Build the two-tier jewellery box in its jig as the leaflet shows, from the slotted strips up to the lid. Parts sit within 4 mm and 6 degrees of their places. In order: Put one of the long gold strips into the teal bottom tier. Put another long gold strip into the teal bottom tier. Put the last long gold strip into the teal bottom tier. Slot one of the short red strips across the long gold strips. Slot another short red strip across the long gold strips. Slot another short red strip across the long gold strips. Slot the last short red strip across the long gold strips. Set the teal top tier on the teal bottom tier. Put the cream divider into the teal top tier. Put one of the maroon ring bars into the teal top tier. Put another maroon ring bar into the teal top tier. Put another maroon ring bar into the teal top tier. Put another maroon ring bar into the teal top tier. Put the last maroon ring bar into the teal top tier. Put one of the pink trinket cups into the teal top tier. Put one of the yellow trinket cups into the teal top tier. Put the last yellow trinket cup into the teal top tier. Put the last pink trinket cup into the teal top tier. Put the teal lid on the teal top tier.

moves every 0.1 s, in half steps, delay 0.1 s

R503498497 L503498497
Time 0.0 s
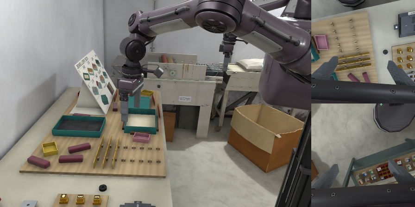C523 R593582579500600500475500403110e662486564 L479593443500600500475500403110e530503391

hold
R500502497498496501500
R499508496498490504500e502514512 L500500497
R499516496497484505500e505526519
R498524494494478505500e505534527
R494530492494472508500e504542530
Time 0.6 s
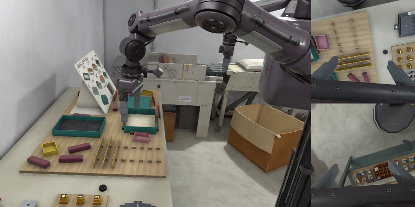C523 R592583579499600499480498402110e663489565 L479593443500600500475500403110e530503391

R489536486492466509500e505552535
R485542482493458511500e501560538
R481546477493452511500e495562541
R477550469493446514500e489570540
R472552463494438515500e482578541
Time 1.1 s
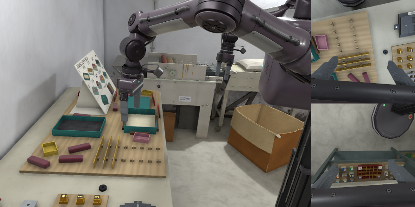C523 R588595575492599489519490402110e665503574 L479593443500600500475500403110e530503391

R467552457496432514500e470574543
R466552453500428513500e459572542
R465550448501422514500e454570538
R464546447504418515500e443562534
R466542450506418513500e435552531
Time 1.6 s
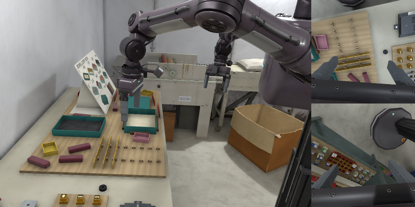C523 R580609565490597479571493430110e657523585 L479593443500600500475500403110e530503391

R468536451509416514500e429542527
R470532457512416511500 L503498497
R475528466513418510500
R477522475515422509500e429516512 Le498502504
R479518481516426507500e431504511
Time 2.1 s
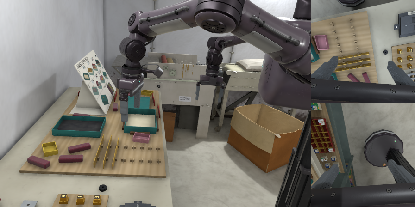C523 R570621552497598481599506512110e638534591 L479593443500600500475500403110e530503391

R480514488518428506500e430500506
R485510494515440503500e440498503
R489508499513450503500e453494500
R491504502513458503500e460492499
R496502501511468501500e467494498
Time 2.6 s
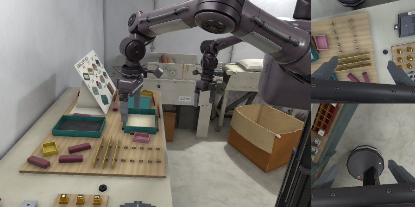C523 R565625550500600493577504564110e623534592 L479593443500600500475500403110e530503391

R497500500506480501500
R499500498503492500500
R500498500
R502498499500500500500
hold
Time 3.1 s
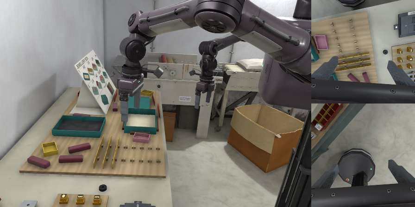C523 R563625551500600500561500579110e619533592 L479593443500600500475500403110e530503391

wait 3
R503498497
hold
R503498497
hold
hold
L513498497500518500460
L526496494500540500460
L532496492500558500460
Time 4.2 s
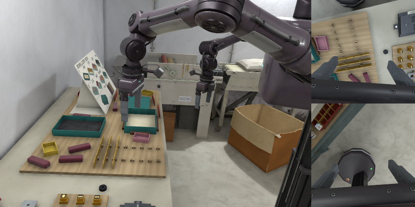C523 R563625550500600500561500579110e619533592 L480593443500600500469500405110e530503390

L534496490500568500500
L534500490500572500500e512482490
L531504490500574500460e512482493
L526510491500574500460e504500489
L522512492502574499460e500510487
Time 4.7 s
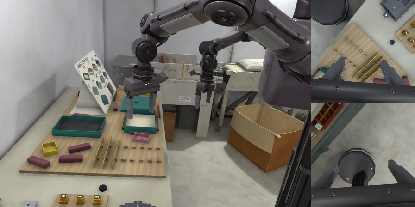C523 R563625550500600500561500579110e619533592 L488593441500600500423500437079e534499386

L518516490502576499460e498512491
L512518490500574500460e495516494
L509520492500574500460e493514501
L505522493500574500500e492518499
L501522494500576500460e491516502
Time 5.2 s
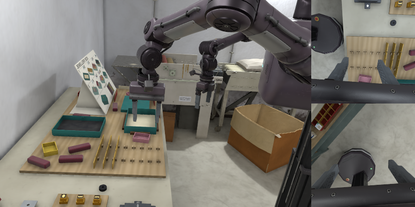C523 R563625550500600500561500579110e619533592 L492598439501600500401500511056e533502382

L499520496500576500470e491516505
L496518495501574502500e491516505
L495520494501574502500e491520502
L493520495500574500500e491520505
L493518495500574500500e490514510
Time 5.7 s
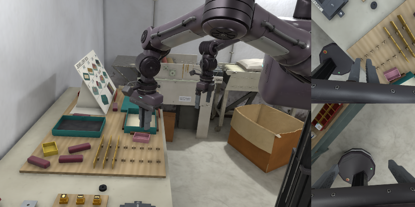C523 R563625550500600500561500579110e619533592 L491604438500600500433500574012e532506381

L492516496500576500500e491516508
L492518496500576500500
L492520496501574502500e492516509
L490518498501574502500e492516509
L490518498500574500500e490518510
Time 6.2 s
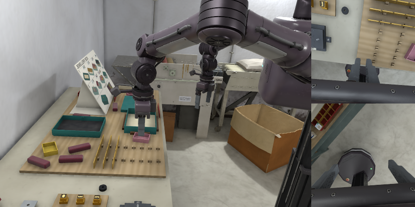C523 R563625550500600500561500579110e619533592 L488610437500600500499500600012e530510383

L490516498500576500500e490518510
L490518498500576500500e492516512
L487520497500574500500e492516512
L487520497500574500500e492518512
L486518496501574502500e492518512
